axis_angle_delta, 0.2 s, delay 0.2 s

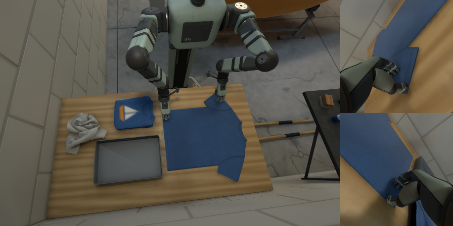R 422 -175 13, 1 0 -100, 100 -1 1, 31, tips 13 17 104, 17 61 105, 4 60 105, -10 62 102. L 334 163 13, 0 -1 -100, -100 1 0, 35, tips 13 -15 104, 17 -63 105, 4 -63 105, -10 -64 102. Base. Camera 776 -226 982, -35 7 -94, 11 99 3

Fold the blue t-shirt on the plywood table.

right position: 0.1 0.0 -0.3; rotation: 0.05 1.00 0.04 0.3; gripper: 2.3; thumb: 0.1 0.9 -0.1; index: 0.0 -0.5 0.0; middle: 0.0 -0.3 -0.1; ring: 0.0 -0.6 0.0
left position: 0.1 0.0 -0.2; rotation: -0.04 1.00 0.07 0.2; gripper: 2.9; thumb: 0.1 -0.8 -0.1; index: 0.0 0.4 0.0; middle: -0.1 0.2 0.0; ring: 0.0 0.6 0.0
base: 0.0 0.0 0.0
